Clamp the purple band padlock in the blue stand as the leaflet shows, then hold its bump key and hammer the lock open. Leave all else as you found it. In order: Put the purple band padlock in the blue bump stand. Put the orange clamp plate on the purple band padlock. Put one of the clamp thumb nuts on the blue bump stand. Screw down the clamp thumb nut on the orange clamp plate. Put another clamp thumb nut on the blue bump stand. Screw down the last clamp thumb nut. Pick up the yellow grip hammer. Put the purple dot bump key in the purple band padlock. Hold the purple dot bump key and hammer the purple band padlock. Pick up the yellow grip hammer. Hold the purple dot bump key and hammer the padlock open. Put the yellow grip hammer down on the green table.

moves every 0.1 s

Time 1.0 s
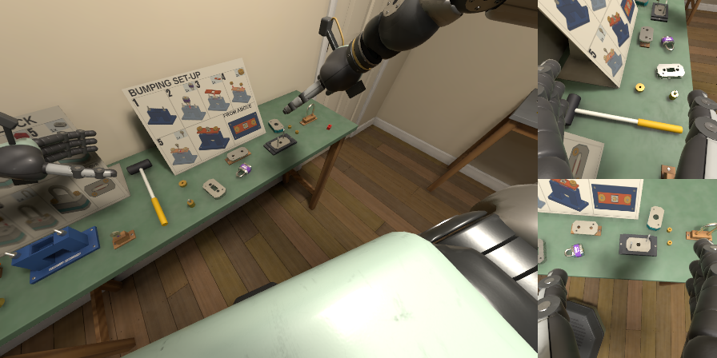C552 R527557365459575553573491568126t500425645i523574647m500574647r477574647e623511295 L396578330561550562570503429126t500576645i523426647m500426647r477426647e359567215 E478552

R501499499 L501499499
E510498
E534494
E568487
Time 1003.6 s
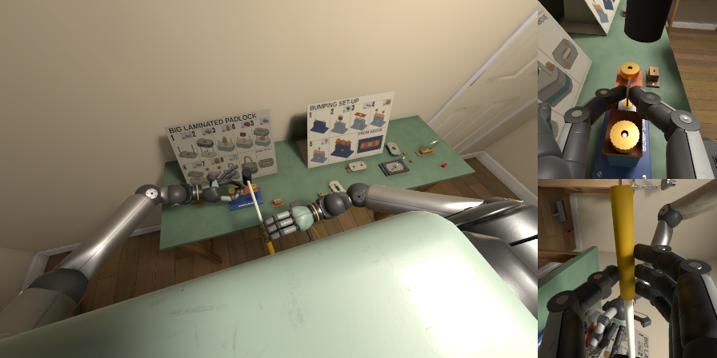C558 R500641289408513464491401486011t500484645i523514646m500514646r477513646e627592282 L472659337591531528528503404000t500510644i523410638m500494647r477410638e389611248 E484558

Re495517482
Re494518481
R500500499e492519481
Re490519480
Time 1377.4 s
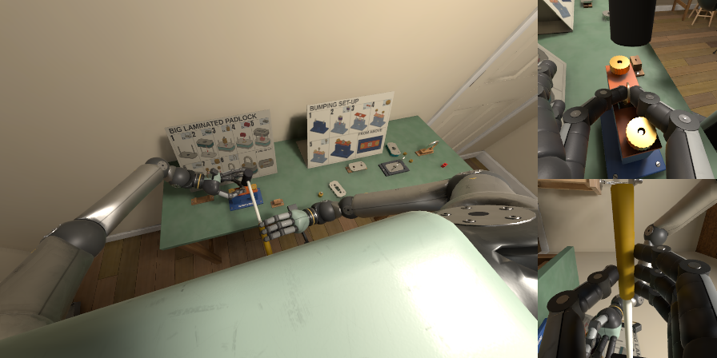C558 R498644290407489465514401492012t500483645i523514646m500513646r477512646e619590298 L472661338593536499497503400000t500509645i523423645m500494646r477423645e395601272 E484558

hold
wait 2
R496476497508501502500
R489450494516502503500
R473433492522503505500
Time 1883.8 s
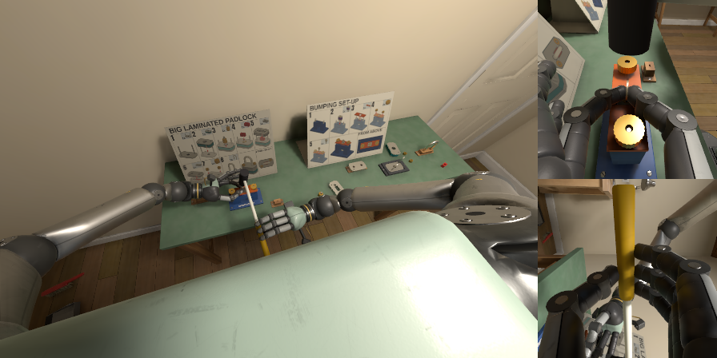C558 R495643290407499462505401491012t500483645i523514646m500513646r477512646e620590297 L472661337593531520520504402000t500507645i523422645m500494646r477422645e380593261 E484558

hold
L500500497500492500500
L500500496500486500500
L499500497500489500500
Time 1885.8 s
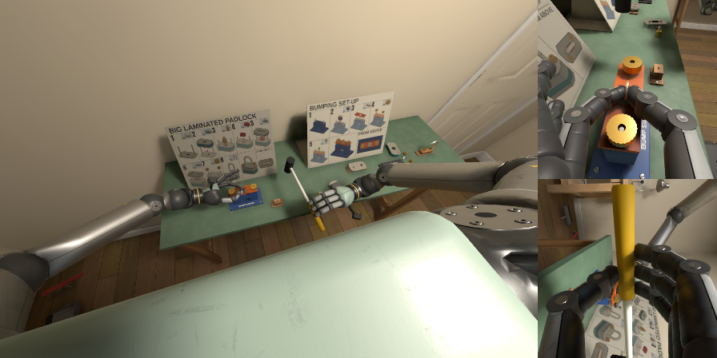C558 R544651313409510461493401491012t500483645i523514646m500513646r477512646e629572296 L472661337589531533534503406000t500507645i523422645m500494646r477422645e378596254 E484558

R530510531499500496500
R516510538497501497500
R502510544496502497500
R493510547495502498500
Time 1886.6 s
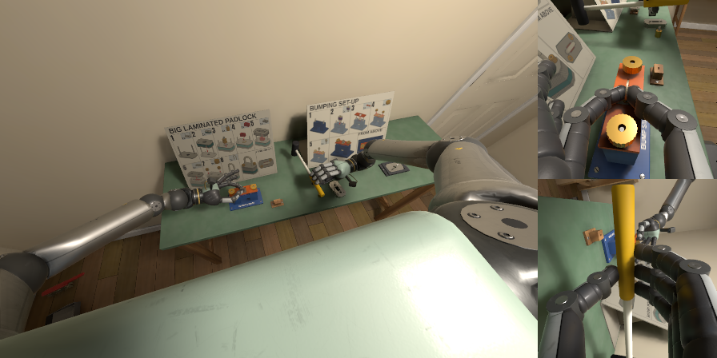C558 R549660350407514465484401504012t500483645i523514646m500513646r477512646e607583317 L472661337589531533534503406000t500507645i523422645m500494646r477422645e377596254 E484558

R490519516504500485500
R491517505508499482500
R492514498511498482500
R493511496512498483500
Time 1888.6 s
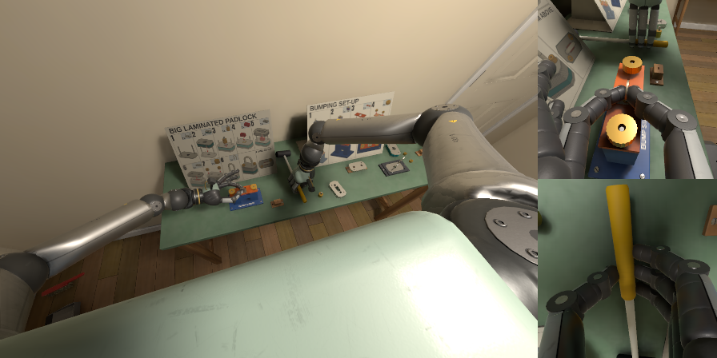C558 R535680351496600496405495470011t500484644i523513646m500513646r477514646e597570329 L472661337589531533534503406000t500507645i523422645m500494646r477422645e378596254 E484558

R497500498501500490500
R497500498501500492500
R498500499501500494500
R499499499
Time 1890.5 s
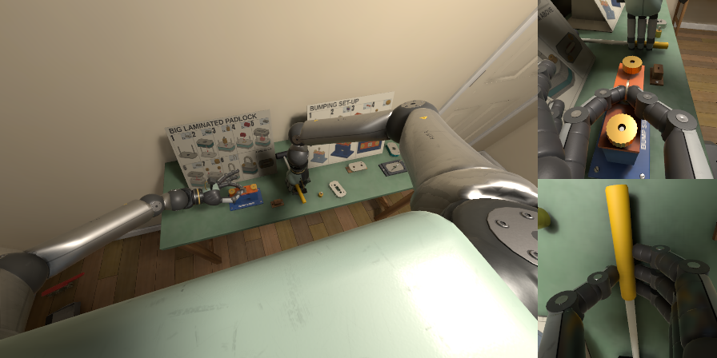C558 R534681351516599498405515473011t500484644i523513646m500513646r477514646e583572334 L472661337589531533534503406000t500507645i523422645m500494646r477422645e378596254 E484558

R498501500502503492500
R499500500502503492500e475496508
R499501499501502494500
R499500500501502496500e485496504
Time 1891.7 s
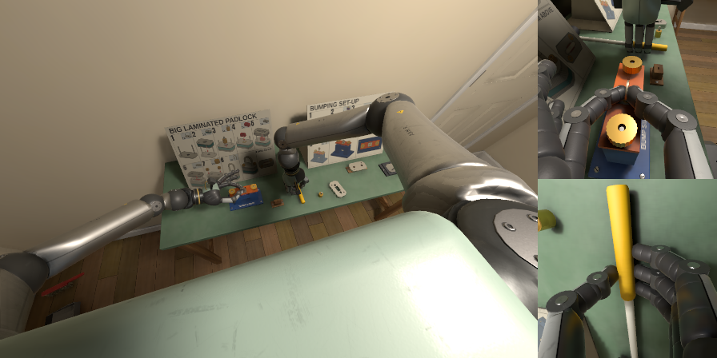C558 R534681351527596501406527478013t500482645i523513646m500513646r477514646e572570338 L472661337589531533534503406000t500507645i523422645m500494646r477422645e378596254 E484558

hold
Rt500500499i500501500m500501500r500501500
R500499499i500501500m500501500r500502500
Rt500498499i500503500m500503500r500504500
Rt500494500i500508500m500508500r500509501
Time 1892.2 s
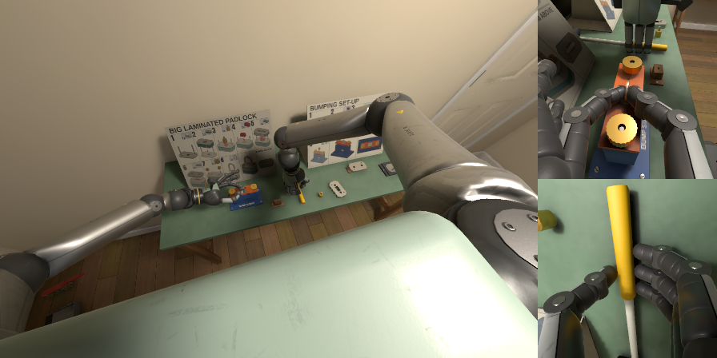C558 R534681351528596500406527478017t500481644i523515646m500516646r477515646e572570338 L472661337589531533534503406000t500507645i523422645m500494646r477422645e378596253 E484558

Rt500493500i500508500m500508500r500511501
Rt500495500r500511501
Rt500498500i500503500r500511501
Rm500503500r500510501
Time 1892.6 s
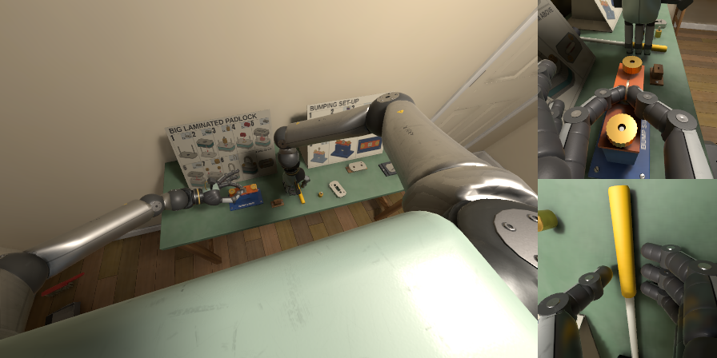C558 R534681352528596501406527478030t500475644i523523647m500522646r477522645e572570338 L472661337589531533534504406000t500507645i523422645m500494646r477422645e378596254 E484558

Rr500509502
hold
R500500499m500502501r500508502
R500495499r500508503
R500490499m500500501e497490503
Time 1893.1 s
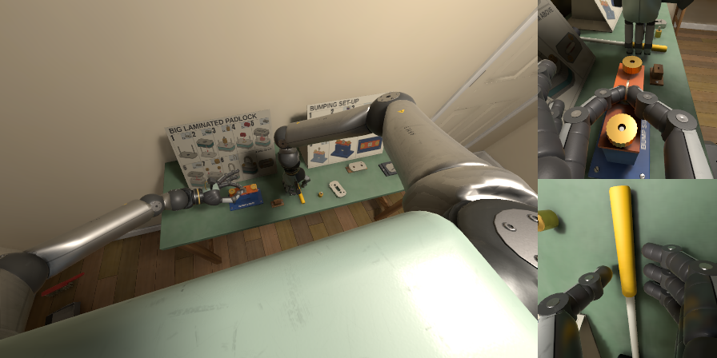C558 R534680351528596501406527478033t500475645i523524647m500525647r477527647e573569338 L472661337589531533534503406000t500507645i523422645m500494646r477422645e378596254 E484558

R500492499m500499500r500503501
Rr500495499
Rr500494499
R500499500
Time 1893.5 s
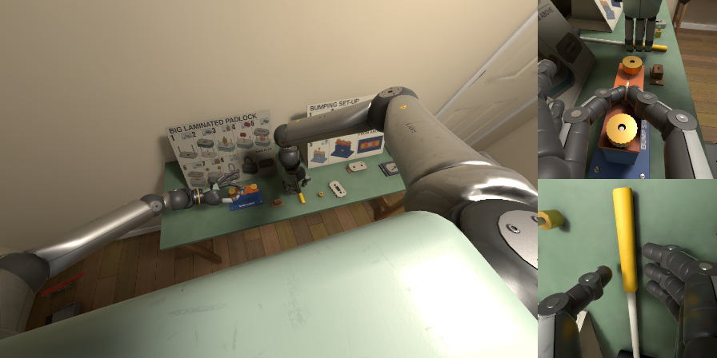C558 R534678351528596500406527478032t500475645i523524647m500525647r477527647e572567338 L472661337589531533534503406000t500507645i523422645m500494646r477422645e378596254 E484558

Rt500501501i500498500m500498500
R500499499501500502500t500502501m500497500r500496500
R501500499501500505500t500503499m500497499r500497499
R502500499501499507500t500501500m500498500r500498500
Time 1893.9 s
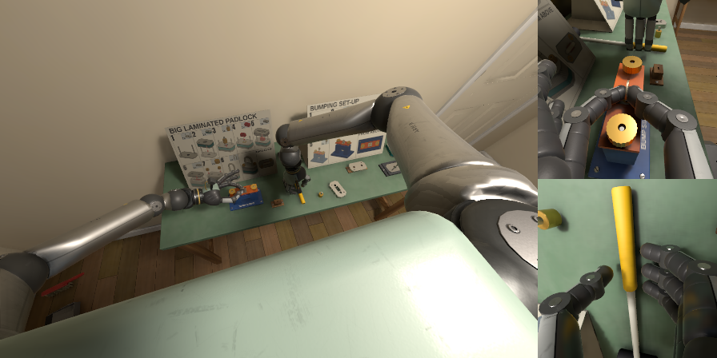C558 R535679351524597501405524478028t500476645i523522646m500522647r477523647e575567338 L472661337589531533533503406000t500507645i523422645m500494646r477422645e378596254 E484558

R502501499501499509500t500501500r500498500
R502501500501499510500r500499500
R503501500502499510500
R502501499501499509500
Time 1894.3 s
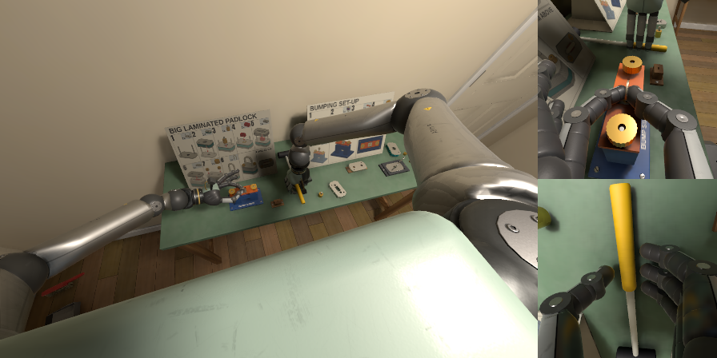C558 R535679352511599503403511477026t500477645i523522646m500521647r477522647e586566335 L472661337589531533534503406000t500507645i523422645m500494646r477422645e378596253 E484558

R502501498501499508500
R501501499501499507500
R501501499501499505500
R500504499501500503500
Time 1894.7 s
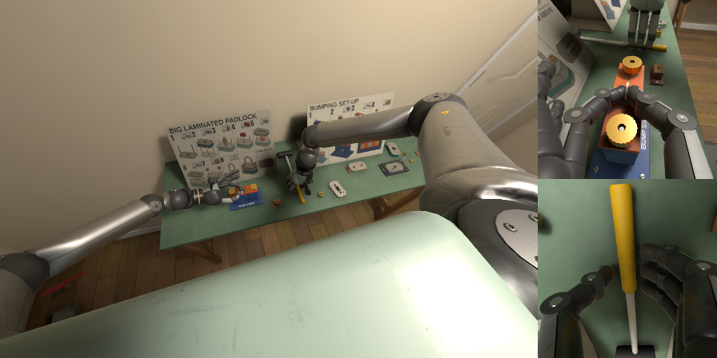C558 R535680352501600504403502475026t500477645i523522646m500521647r477522647e594566332 L472661337589531533534503406000t500507645i523422645m500494646r477422645e378596254 E484558

R501507499500500502500
R500505500
R500502499
hold
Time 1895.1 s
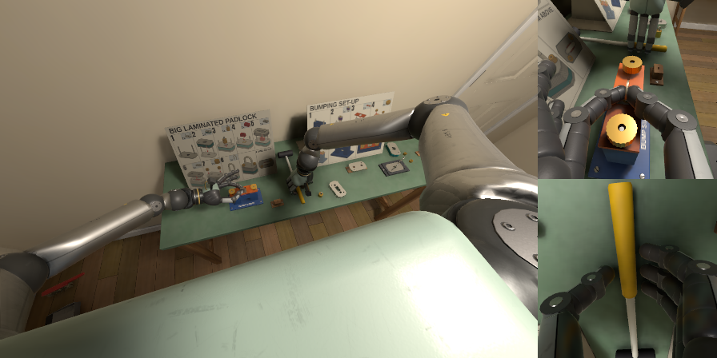C558 R535682352499600504403500475026t500477645i523521646m500521647r477522647e594567331 L472661337589531533534503406000t500507645i523422645m500494646r477422645e378596254 E484558

hold
Rt500502500i500499501m500498500r500498500
Rt500505500i500496500m500495500r500495500
Rt500505500m500495500 Lt500479488m500533478
Rt500505500i500495500m500494500r500495500
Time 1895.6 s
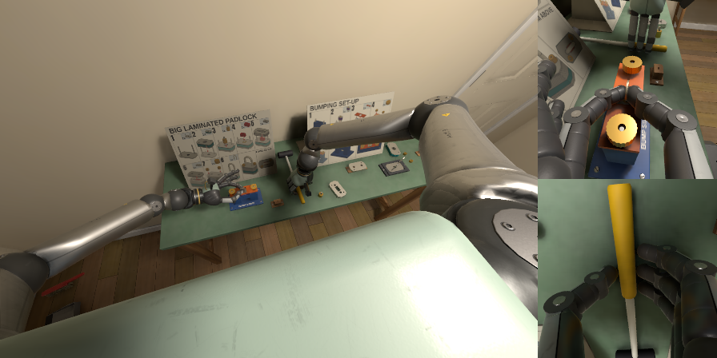C558 R535682352499600504403500475018t500481645i523519646m500517647r477517647e594567331 L472661337589531533534503406000t500507645i523422645m500494646r477422645e378596254 E484558

Rt500505500i500495500m500494500r500495500
Rt500505500m500494500r500495500
Rt500500499i500495500m500500499r500499500
Rt500500499i500498500m500500499
Rt500510496i500497499m500493498r500495498
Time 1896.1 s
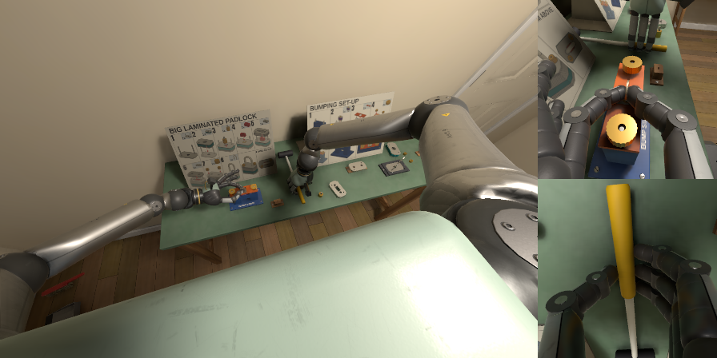C558 R535682352499600504403500475013t500483645i523515646m500514647r477515647e594567331 L472661337589531533534503406000t500507645i523422645m500494646r477422645e378596254 E484558

Rt500519492i500493497m500489496r500490496
Rt500525489i500489496m500486495r500487495
Ri500489496m500486495
Rr500487495
Rt500522489
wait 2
R501498500499500503500
R501497500498500507500
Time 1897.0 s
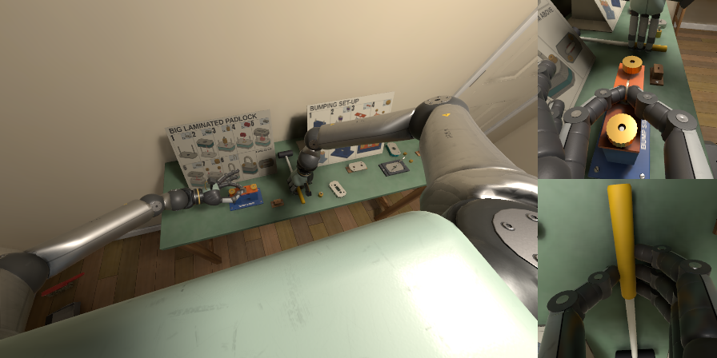C558 R536682352498600503403498475012t500484644i523514646m500514647r477514646e596567330 L472661337589531533534503406000t500507645i523422645m500494646r477422645e378596254 E484558

R502496500498500511500
R504496500497500514500
R505496500497500516500
R505497501497499518500
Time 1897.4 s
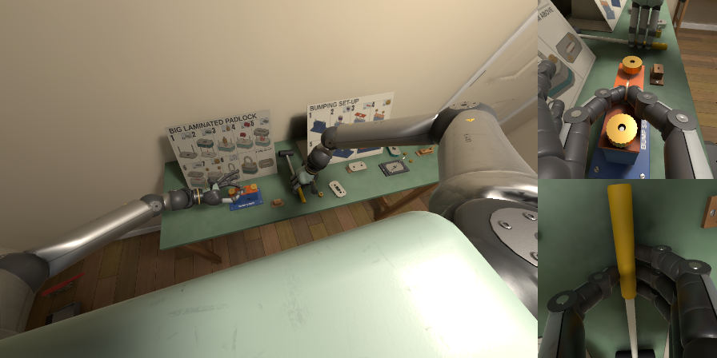C558 R536681352478598499405479476012t500484644i523514646m500514647r477514646e606567324 L472661337589531533534503406000t500507645i523422645m500494646r477422645e378596254 E484558

R506497501497499520500
R506496501496500520500
R506495501496500520500
R506496501496499520500e510502490
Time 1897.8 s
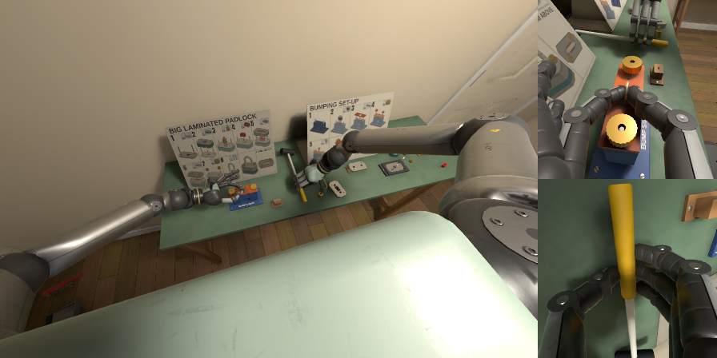C558 R538680352451587493416451477012t500484644i523515646m500514647r477514646e615568316 L472661337589531533534504406000t500507645i523422645m500494646r477422645e378596254 E484558

R507496501495499519500
R507494502494499519500
R507494501493500519500
R507493501492500518500
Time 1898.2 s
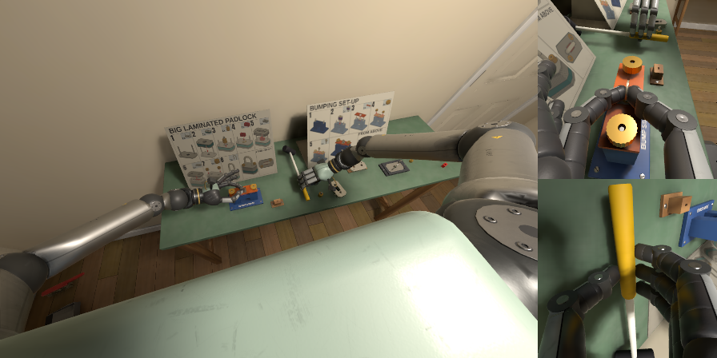C558 R541677353429569486434427482011t500484644i523515646m500514647r477514646e617570313 L472661337589531533534503406000t500507645i523422645m500494646r477422645e378596254 E484558

R506492501492500518500
R506492501492500518500
R505491500491500518500
R505490501490501517500
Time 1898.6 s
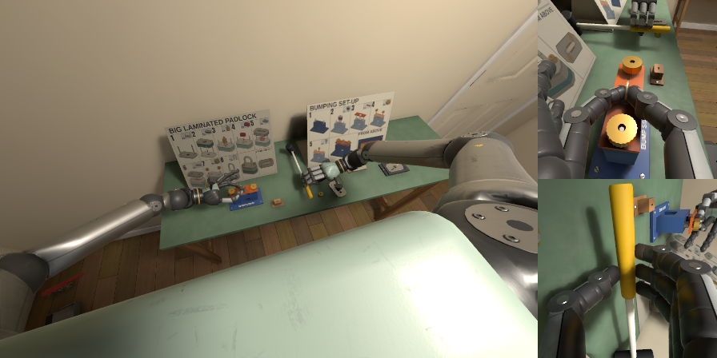C558 R543673354413545478455411493011t500484644i523515646m500514647r477514646e614577313 L472661337589531533534503406000t500507645i523422645m500494646r477422645e377596254 E484558

R505489501489502517500t500522490i500488495
R505488501489502517500
R505486501490502517500
R504483499492502517500
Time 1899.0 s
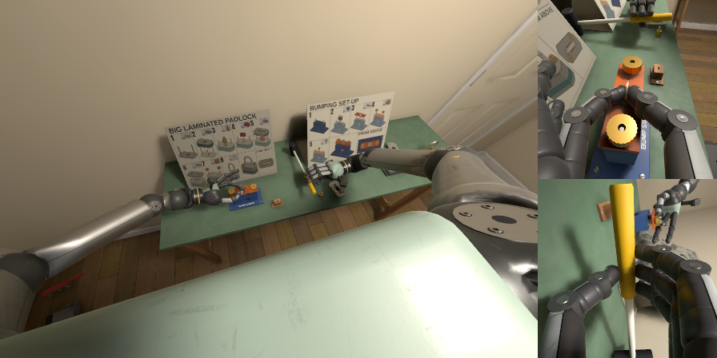C558 R546668355405518476479403509012t500484645i523515646m500514647r477513646e609587312 L472661337589531533534503406000t500507645i523422645m500494646r477422645e377596253 E484558

R504478489494501516500
R505474478498500514500
R505474467502499509500
R503477460505498504500
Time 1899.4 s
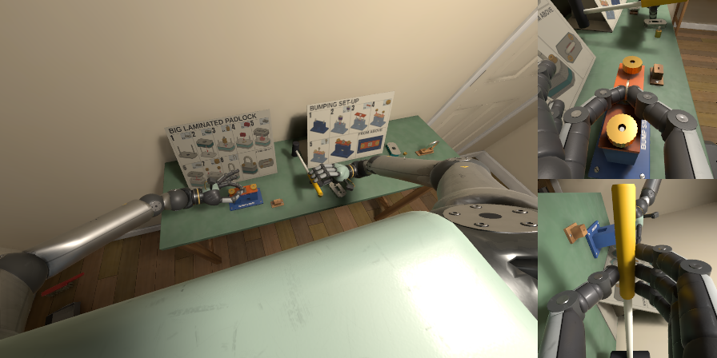C558 R548658347403498475498401514012t500484645i523515646m500514647r477513646e615588305 L472661337589531533534503406000t500507645i523422645m500494646r477422645e377596253 E484558

R502479459506497502500i500487495r500490496
R502482462505497502500
R501484467505497502500
R501485470505498501500
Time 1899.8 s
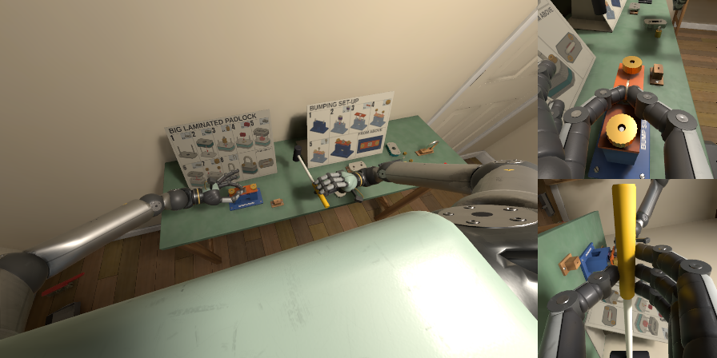C558 R549650331404498472501400507012t500484645i523515646m500514647r477513646e626579297 L472661337589531533534504406000t500507645i523422645m500494646r477422645e377596254 E484558

R501488474504498501500
R501489478503498501500
R501491482502498501500
R500493486502499501500
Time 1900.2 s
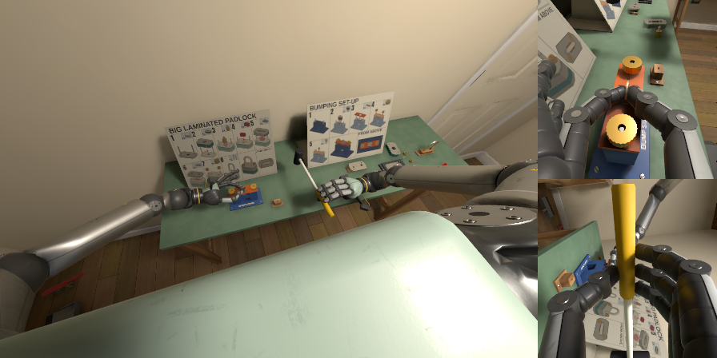C558 R550646321405498469501400503012t500484645i523515646m500514647r477513646e630573293 L472661337589531533534504406000t500507645i523422645m500494646r477422645e377596254 E484558

R500496492
hold
hold
R499499499
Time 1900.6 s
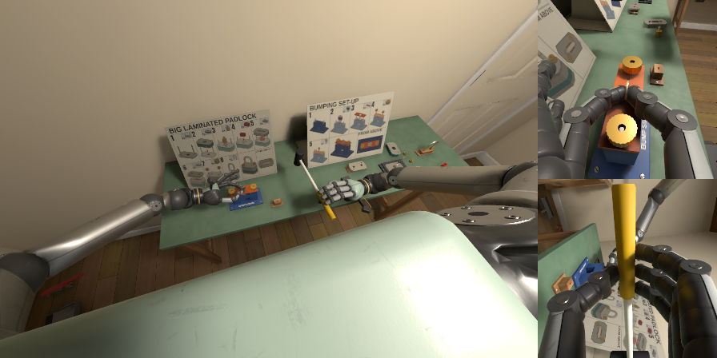C558 R550645319405498469502400502012t500484645i523515646m500514647r477513646e631572292 L472661337589531533534503406000t500507645i523422645m500494646r477422645e377596254 E484558

hold
hold
R499498499501500500500
R498498499
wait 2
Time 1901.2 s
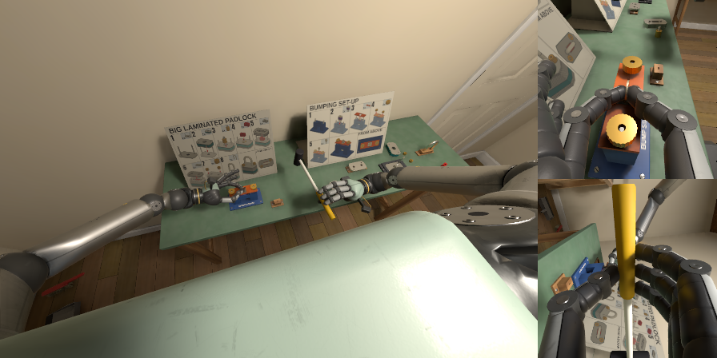C558 R550645320405498469502400502012t500484645i523515646m500514647r477513646e631572292 L472661337589531533534503406000t500507645i523422645m500494646r477422645e377596254 E484558

hold
R491498494502500500500
R482498488503499500500
R474498484503499500500
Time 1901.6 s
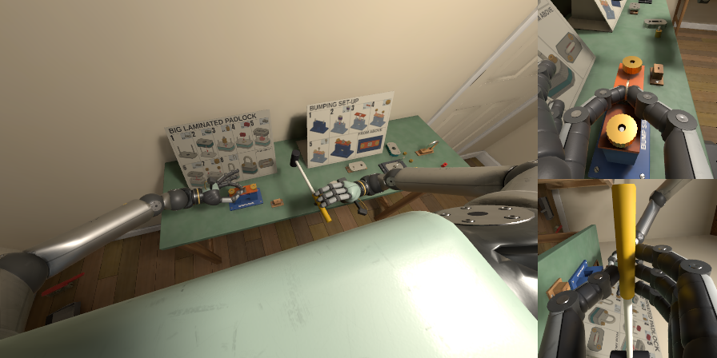C558 R545644316405498468502400499012t500484645i523515646m500514647r477513646e631572292 L472661337589531533534503406000t500507645i523422645m500494646r477422645e377596254 E484558

R468497481503500500500
R462496477504500500500
R459496475504499500500
R458496473504499500500
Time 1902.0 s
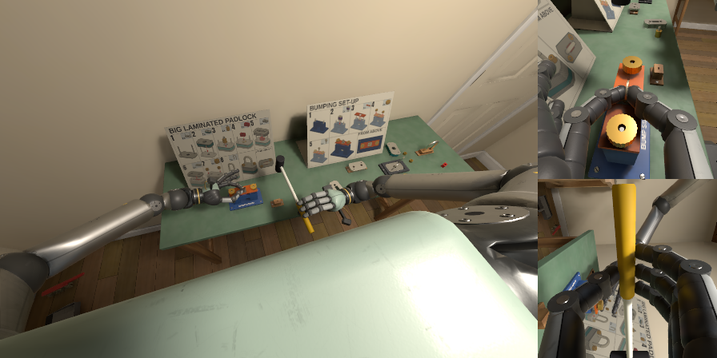C558 R528643307406500467502400495012t500484645i523515646m500514647r477513646e631574292 L472661337589531533534504406000t500507645i523422645m500494646r477422645e378596254 E484558

R458495473504500500500e495507505
R458495473504500501500
R461495476504500501500
R464498479
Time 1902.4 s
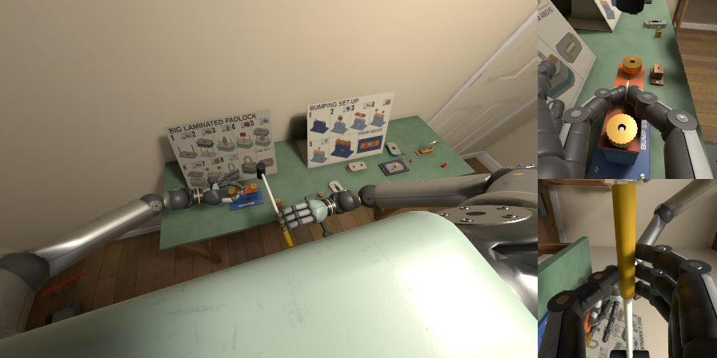C558 R511642296406500467503401490012t500484645i523515646m500514647r477513646e628578293 L472661337589531533533503406000t500507645i523422645m500494646r477422645e378596254 E484558

R467500483502500500500
R471502488
R475503492
R480504495
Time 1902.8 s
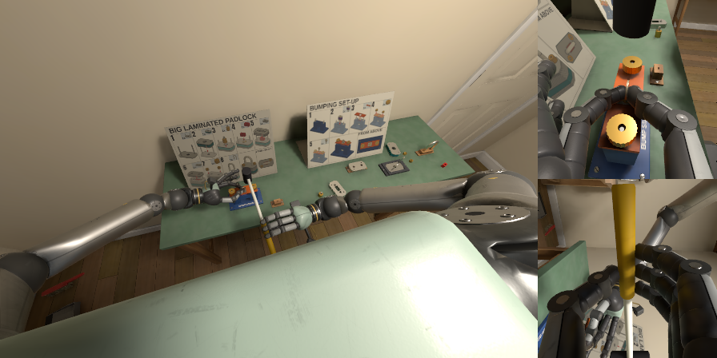C558 R499643292406501467503401489012t500484645i523515646m500514647r477513646e624586295 L472661337589531533534503406000t500507645i523422645m500494646r477422645e378596254 E484558

R485503496
R492501497
hold
R500499499
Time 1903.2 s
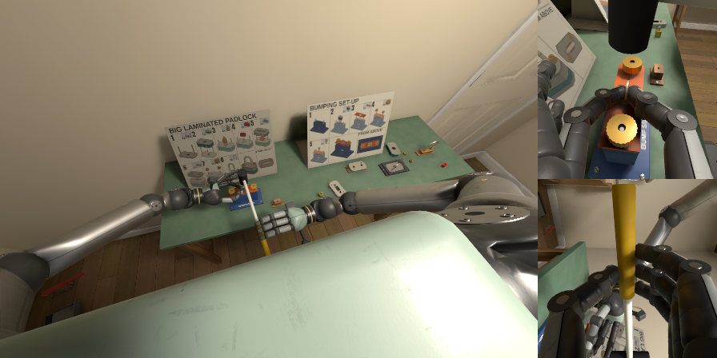C558 R496644291406501467503401489012t500484645i523515646m500514647r477513646e622589296 L472661337589531533533503406000t500507645i523422645m500494646r477422645e378596254 E484558

Ri500486494
hold
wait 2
R500500500
hold
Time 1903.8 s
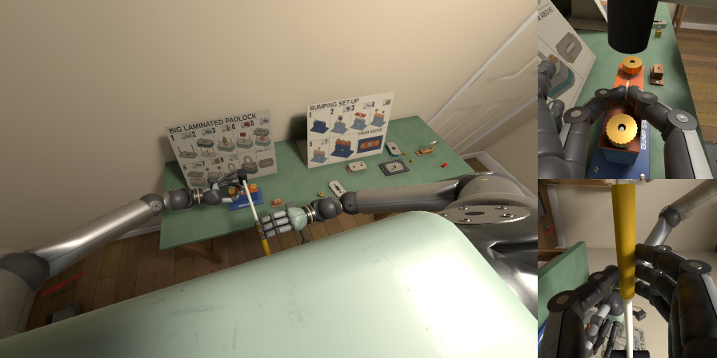C558 R496644291406501467503401489012t500484645i523515646m500513647r477513646e622589296 L472661337589531533534503406000t500507645i523422645m500494646r477422645e378596254 E484558

hold
hold
R497499496499500507500
R495500494497500513500
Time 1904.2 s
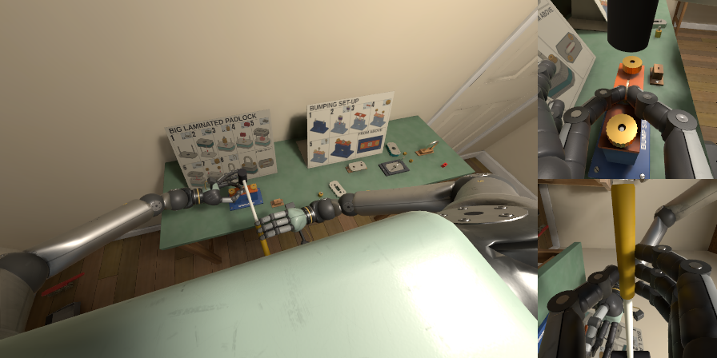C558 R495644290406494467509401491012t500484645i523515646m500513647r477513646e621590296 L472661337589531533534503406000t500507645i523422645m500494646r477422645e378596254 E484558

R496501495497500510500
hold
R500499499
hold
Lt500484492m500526484
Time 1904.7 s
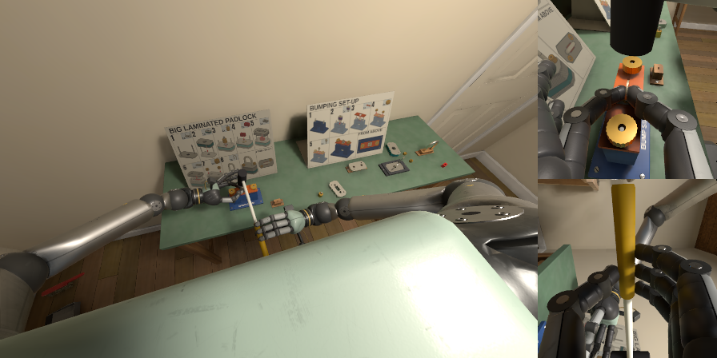C558 R495644290406488467515401493012t500484645i523515646m500513647r477513646e619594295 L472661337589531533534503406000t500507645i523422645m500494647r477422645e378596254 E484558

Lt500495498m500510496
Lt500501500m500500501
Lm500499500
R500499499501500501500 Lt500500499
Lt500500499m500500499
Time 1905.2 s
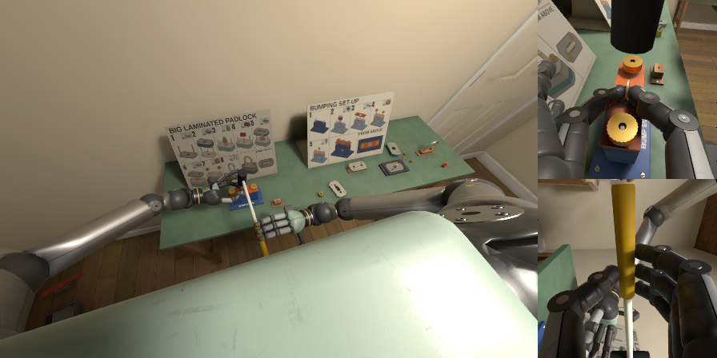C558 R495644290406487467516402493012t500484645i523515646m500513647r477513646e619594295 L472661337589531533534503406000t500509645i523422645m500492647r477422645e378596254 E484558

Lt500503499m500498499
Lt500507500i500492496m500493499r500492496
L500499498t500509500i500486493r500486492
Rr500491497 Lt500509500i500486492m500496500r500484490
